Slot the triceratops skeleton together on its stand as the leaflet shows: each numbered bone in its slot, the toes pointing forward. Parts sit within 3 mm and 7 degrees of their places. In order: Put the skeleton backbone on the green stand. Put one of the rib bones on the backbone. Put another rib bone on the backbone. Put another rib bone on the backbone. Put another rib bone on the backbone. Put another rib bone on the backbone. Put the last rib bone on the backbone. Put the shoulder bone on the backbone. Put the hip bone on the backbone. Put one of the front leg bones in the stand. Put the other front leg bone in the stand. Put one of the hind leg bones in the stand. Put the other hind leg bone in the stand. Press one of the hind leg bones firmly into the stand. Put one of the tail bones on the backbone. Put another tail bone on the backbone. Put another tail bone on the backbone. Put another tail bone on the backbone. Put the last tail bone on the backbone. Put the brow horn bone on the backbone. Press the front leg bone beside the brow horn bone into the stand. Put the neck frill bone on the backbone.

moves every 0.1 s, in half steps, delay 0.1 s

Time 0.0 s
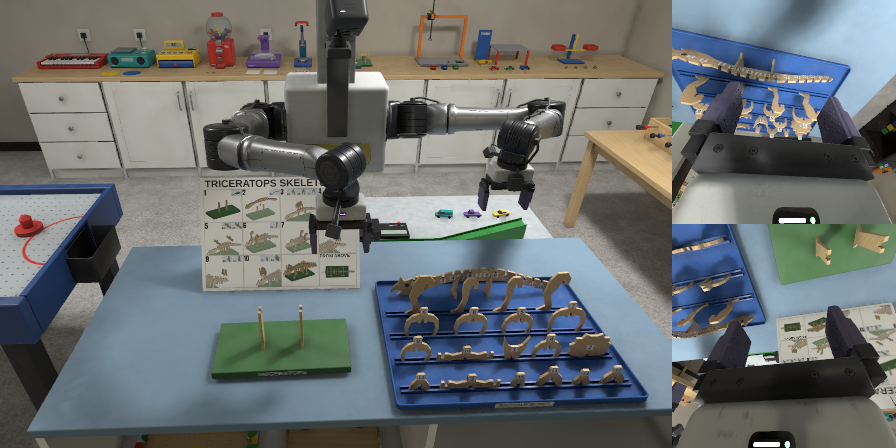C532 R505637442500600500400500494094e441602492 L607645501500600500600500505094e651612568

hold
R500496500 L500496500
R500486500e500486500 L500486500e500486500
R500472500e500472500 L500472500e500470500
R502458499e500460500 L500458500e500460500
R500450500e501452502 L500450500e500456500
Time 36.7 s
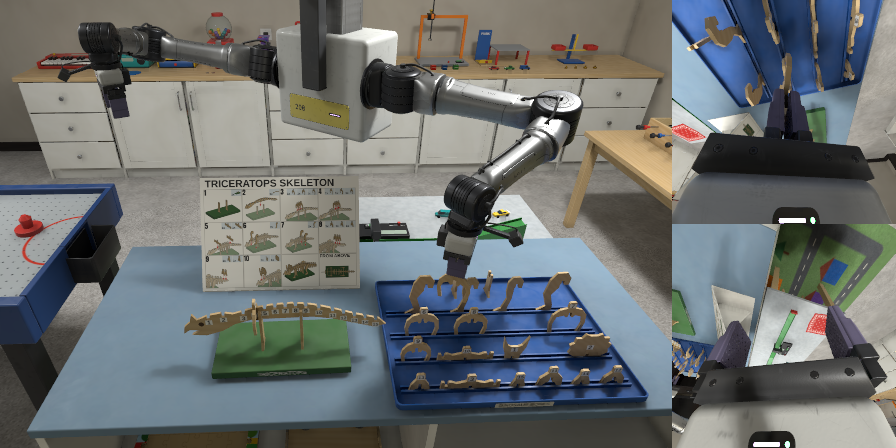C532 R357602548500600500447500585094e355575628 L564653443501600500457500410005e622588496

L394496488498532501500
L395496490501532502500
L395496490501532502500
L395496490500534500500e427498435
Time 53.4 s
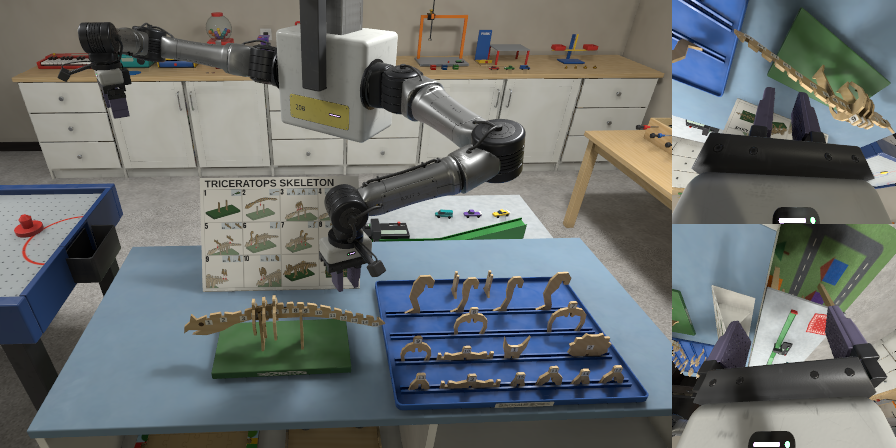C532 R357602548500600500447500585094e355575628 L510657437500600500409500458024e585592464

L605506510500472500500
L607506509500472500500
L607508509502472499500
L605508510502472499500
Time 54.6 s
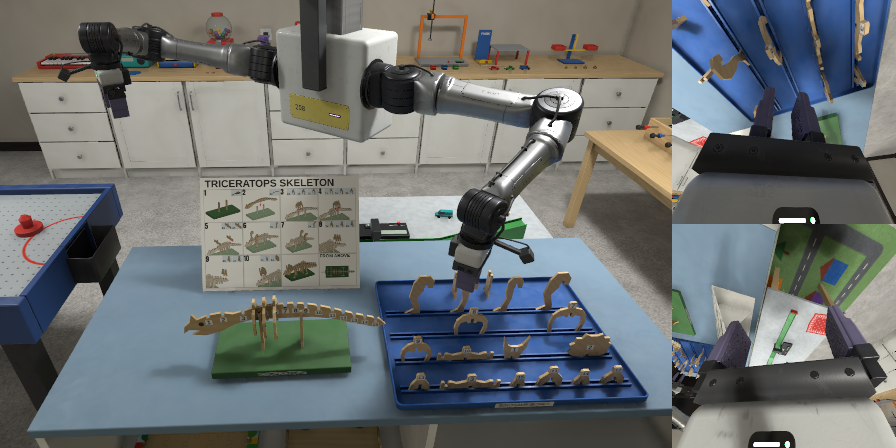C532 R357602548500600500447500585094e355575628 L576661443500600500449500414024e626587502

L605506510500472500500
L606508512499472498500
R500500500 L607506509499472498500
L604506508500472500500
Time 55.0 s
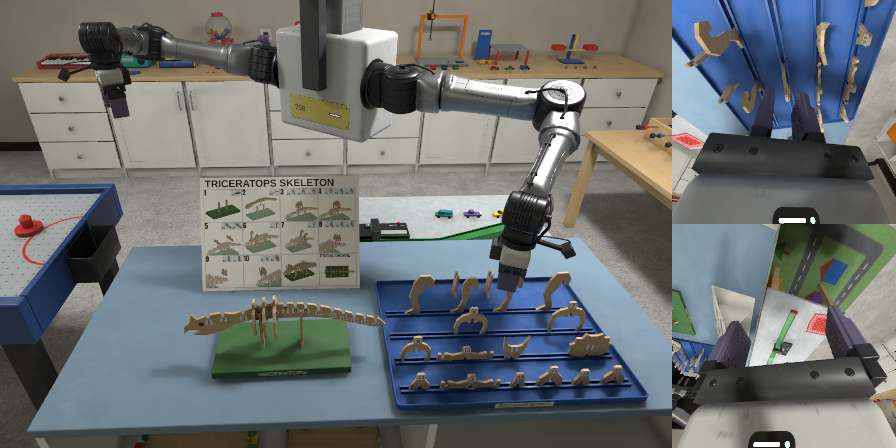C532 R357602548500600500447500585094e355574628 L598662445500600500468500405024e631586513

L607506509500472500500e514504534
L605506510500472500500
L604508508500472500500
L597512508499474498500
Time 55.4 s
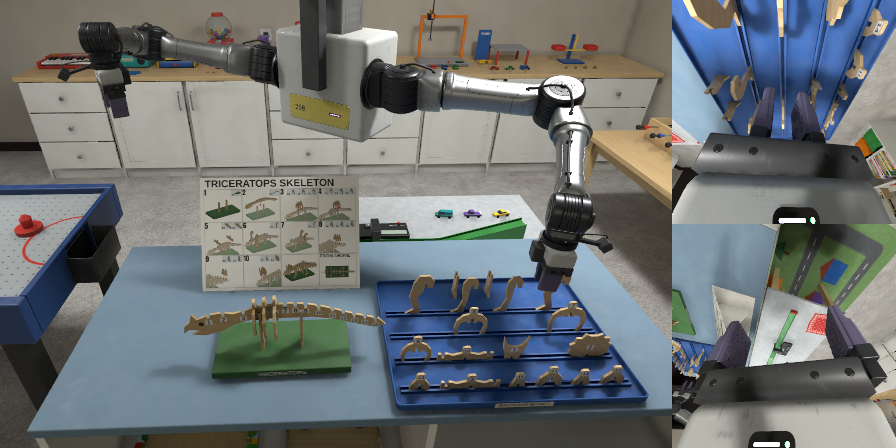C532 R357602548500600500447500585094e355574628 L620664447499600500488500401024e634586521

L584520506499478498500
L555534506500486500500
L526542500500492500500
L507538500
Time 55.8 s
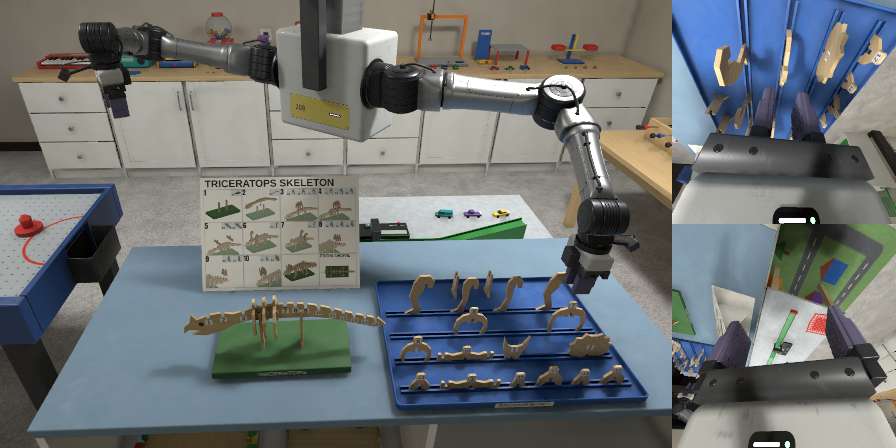C532 R357602548500600500447500585094e355574628 L638668448499600500503500400024e635586521

L500526500
L500512500
L500504500
hold
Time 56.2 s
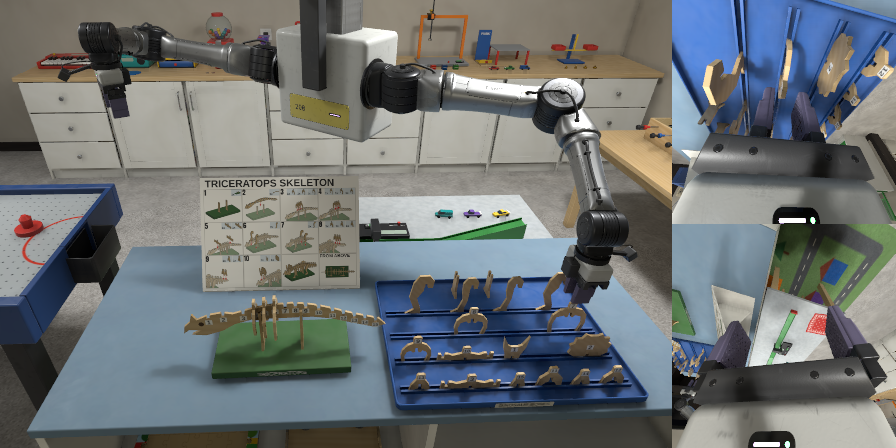C532 R357602548500600500447500585094e355574628 L638674448500600500505500400024e634587519

L500500500
L500502500
L500510500
L500520500
L500526500
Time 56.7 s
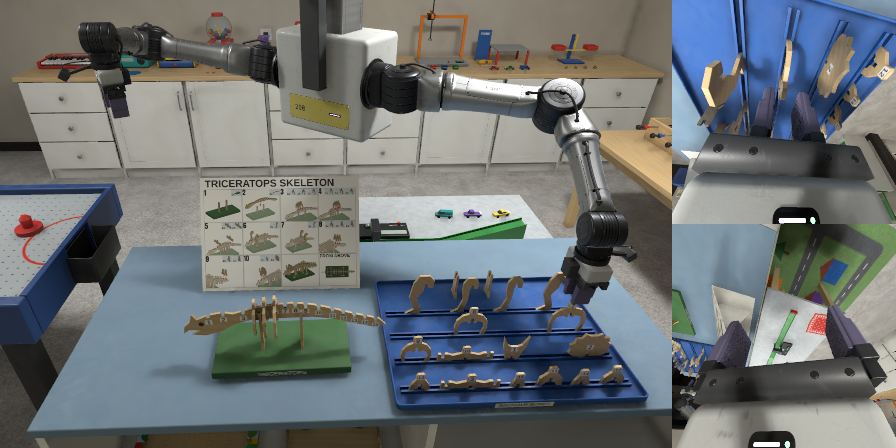C532 R357602548500600500447500585094e355574628 L638675448500600500505500400024e634587518

L499528498e494510487
L500524500e496510490
L500516500
hold
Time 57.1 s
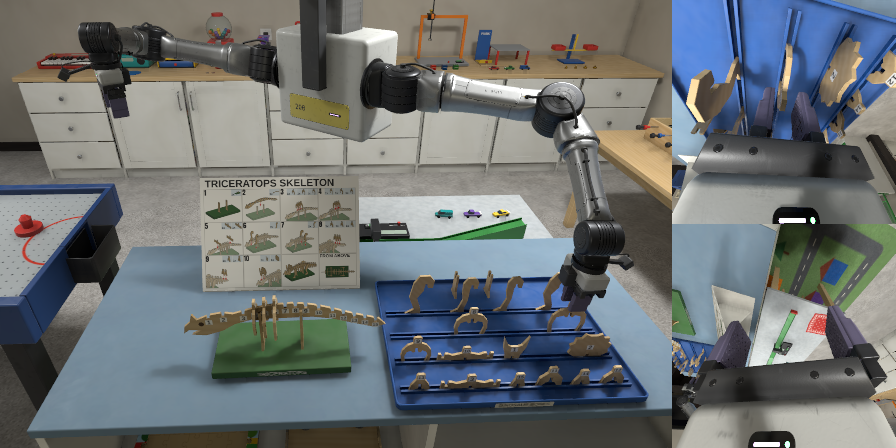C532 R357602548500600500447500585094e355574628 L638680448500600500505500400024e632589516

hold
L500500500500500500476
hold
hold
hold
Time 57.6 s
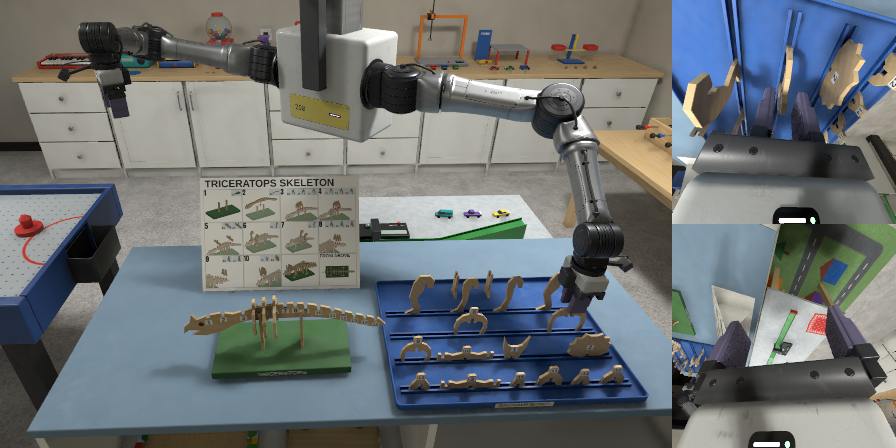C532 R357602548500600500447500585094e355574628 L639681448500600500505500400019e632589515

hold
hold
hold
hold
L500482500
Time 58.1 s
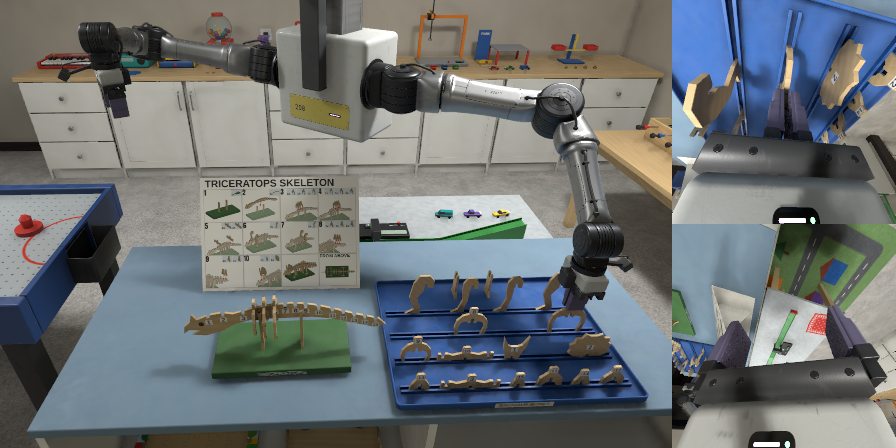C532 R357602548500600500447500585094e355574628 L638681448500600500505500400005e632589515

L497462499
L494438499499502498500
L485424498500504500500
L463418497500510500500
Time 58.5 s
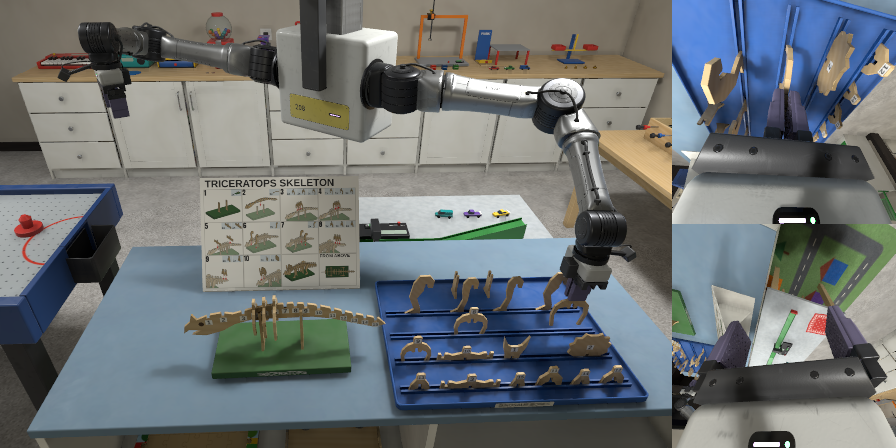C532 R357602548500600500447500585094e355574628 L638672448500600500504500400005e634587519

L440424495500516500500e507490522
L418442492500522500500e501496506
L402464490501528502500e497498492
L393482491503530501500e493500478
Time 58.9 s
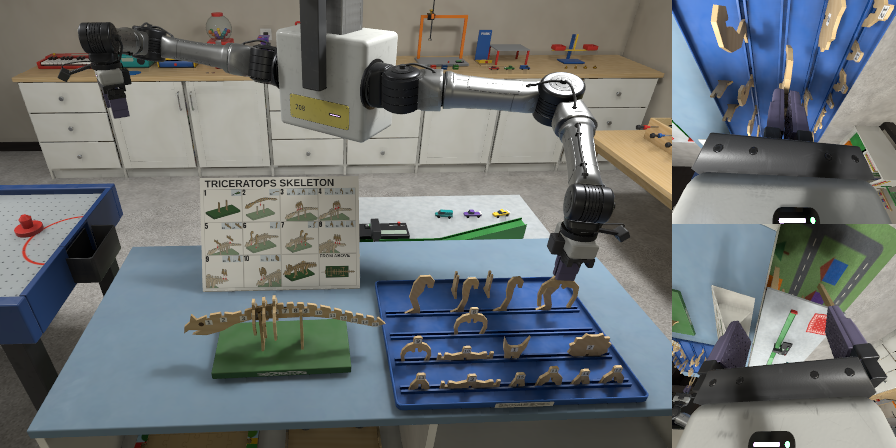C532 R357602548500600500447500585094e355574628 L624658447501600499491499400005e635585524

L392490489501530502500
L390494491501530502500
L393496491500530500500
L393496491500528500500
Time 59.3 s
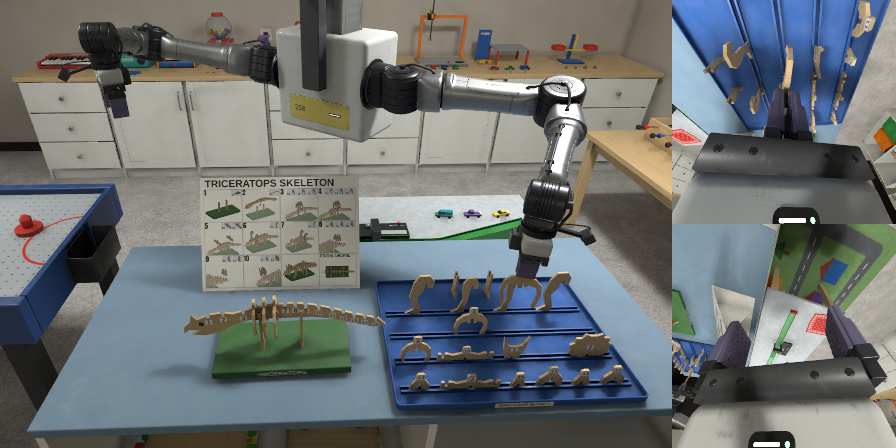C532 R357602548500600500447500585094e355574628 L602656445500600500470500405005e633585518

L392494489500528500500
L392494489501530502500
L393494491501530502500
L393494491500530500500
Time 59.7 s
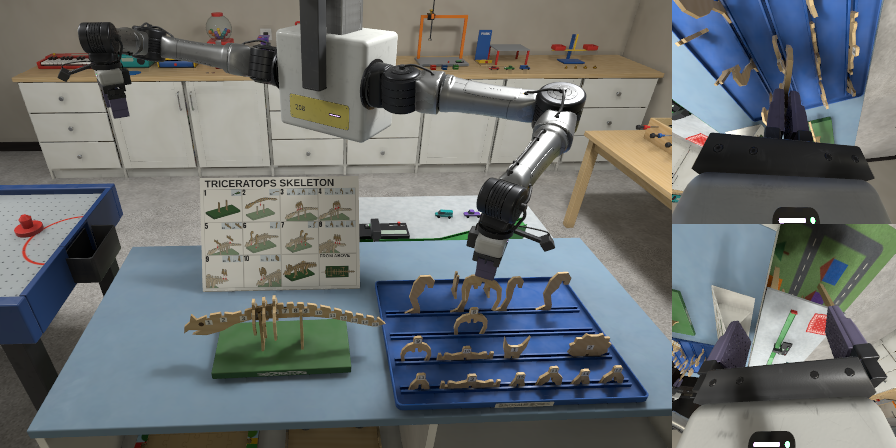C532 R357602548500600500447500585094e355574628 L580655443500600500450500413005e629585507

L393494491500528500500
L392494489500528500500
L393496491501530502500
L393496491501530502500
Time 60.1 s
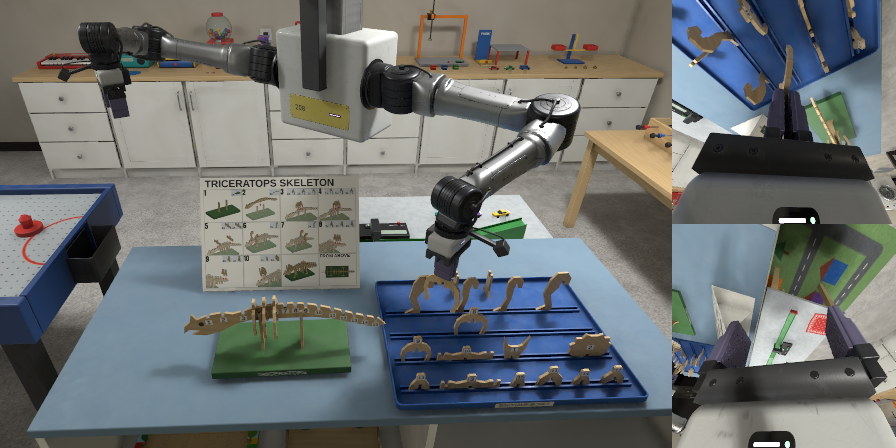C532 R357602548500600500447500585094e355574628 L557653441501600500434501425005e620588493

L393494491500530500500e439508432
L395494490498528501500e433504434
L394494488498528501500e427500435
L394496488500530500500e421504438
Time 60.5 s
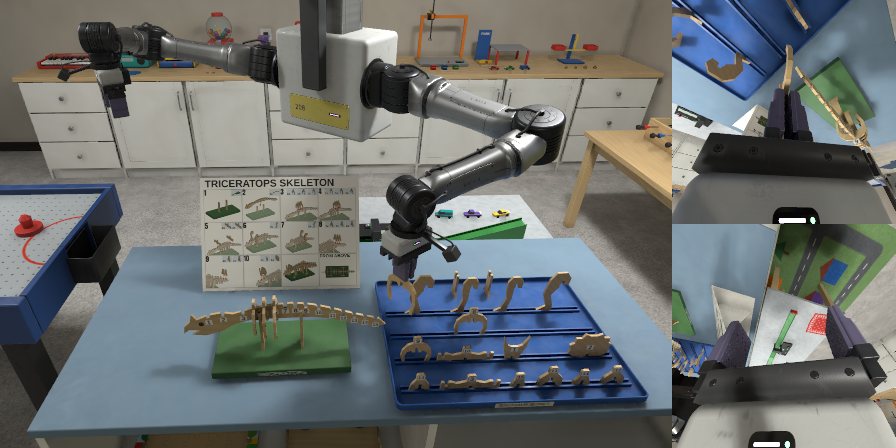C532 R357602548500600500447500585094e355574628 L535652439500600500419500441005e607590479

L393494491500530500500
L391494492501530502500
L393494491500528500500
L392494489500528500500
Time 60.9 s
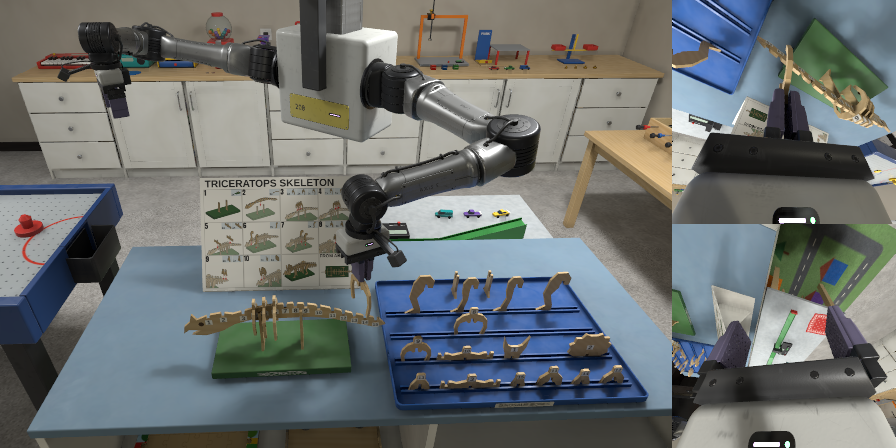C532 R357602548500600500447500585094e355574628 L513651438500600501409500460005e591591467

L392494489498530501500
L393496491498530501500
L396496492498528501500e403500473
Re499502498 L403502492500526500500e405498477
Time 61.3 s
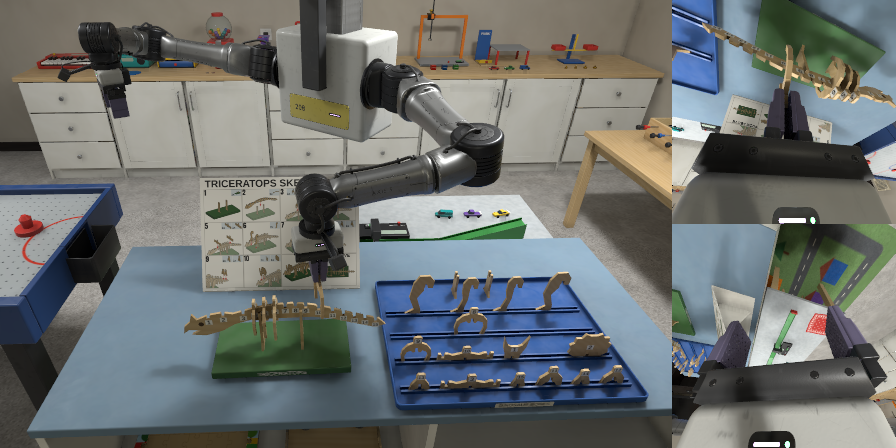C532 R357602548500600500447500585094e355574628 L491650436500600500402500480005e571592459

L415512492500524500500
L446530496500516500500
L473540498
L493540500
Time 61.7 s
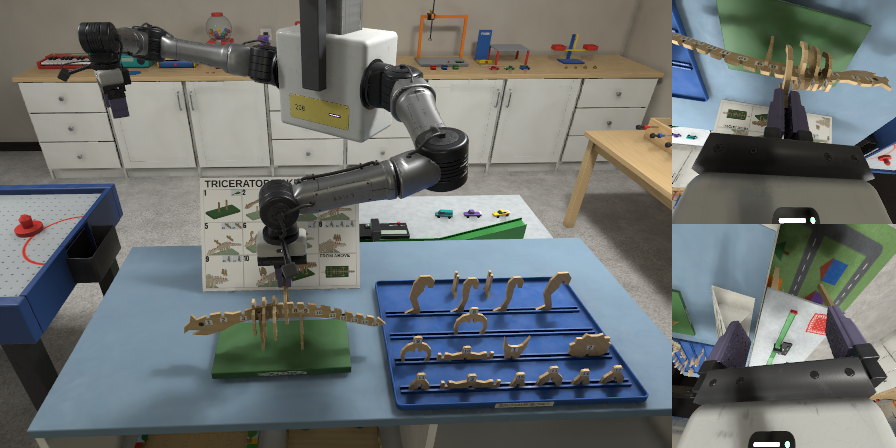C532 R356602548500600500447500585094e355575628 L476654435501600500400501494005e554593456

L500528500
L500512500
L500506500
hold
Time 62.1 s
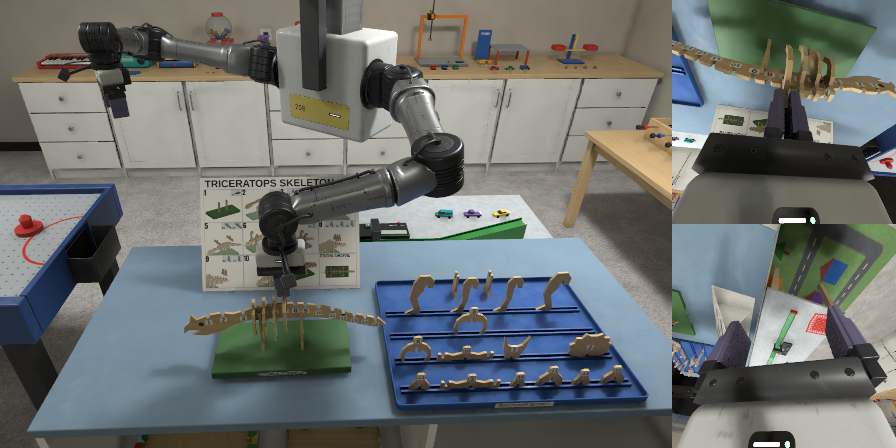C532 R357602548500600500447500585094e355575628 L475659435500600500400500494005e552596456

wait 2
L500502500500502500500
L500506500
L500510500
L500512500
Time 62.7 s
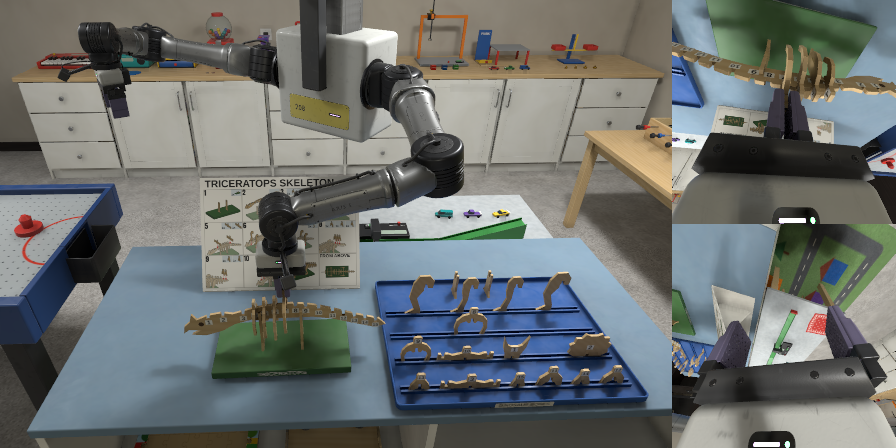C532 R357602548500600500447500585094e355575628 L475660435500600500400500494005e552597456

L500512500
L500510500
L502510499
L502512499
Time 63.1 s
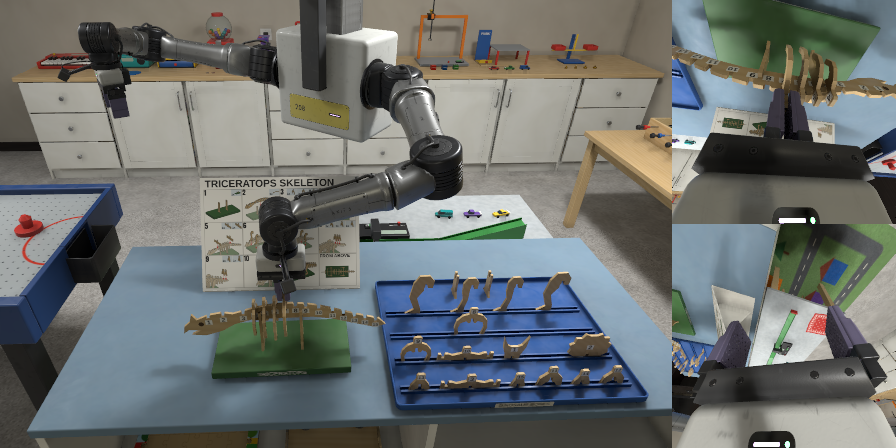C532 R357602548500600500447500585094e355575628 L475662435500600500400500494005e552598456

L500512500
L500512500
L500512500
L500510500
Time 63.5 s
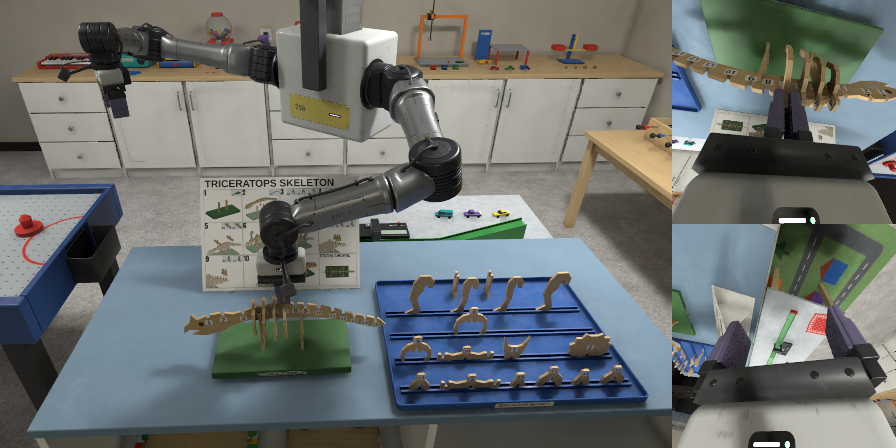C532 R357602548500600500447500585094e355575628 L475664435500600500400500494005e552599456

L500508500
L500506500
L500506500
hold
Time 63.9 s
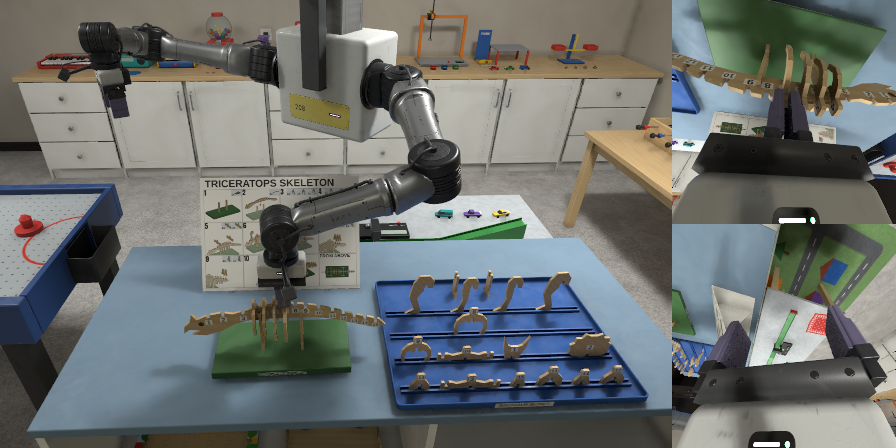C532 R357602548500600500447500585094e355575628 L475666435500600500400500494005e551600456

hold
L500500500
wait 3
L500500500500500500510
L500500500500500500508
hold
hold
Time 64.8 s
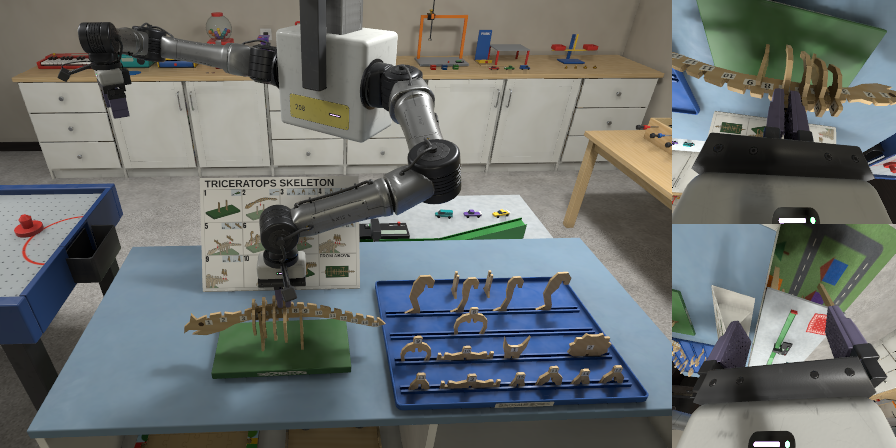C532 R357602548500600500447500585094e355575628 L475666435500600500400500494010e551600456

hold
hold
hold
hold
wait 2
